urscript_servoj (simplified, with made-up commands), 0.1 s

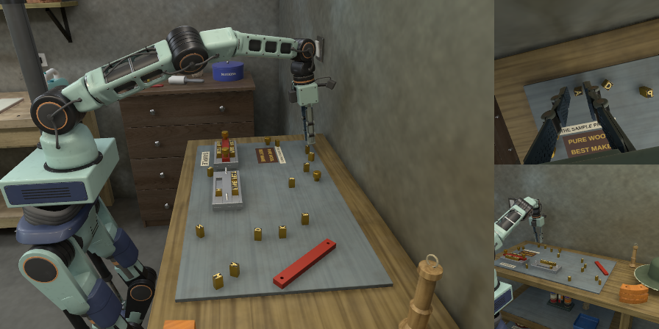R joints -1 65 40 43 -40 73 26, 725 169 71, 14 0 -99, 3 -100 0, 28. Torso joints 416. Base. Camera 460 -929 517, 5 90 -44, 100 -7 -3
servoj([-0.0116, 1.1319, 0.6953, 0.7556, -0.6897, 1.2782, 0.4537])
rq_move(203)
set_torso([0.416])
set_base([0.000, 0.000, 0.0000])

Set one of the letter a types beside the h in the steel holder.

servoj([-0.0086, 1.1404, 0.6889, 0.7734, -0.6911, 1.2544, 0.4609])
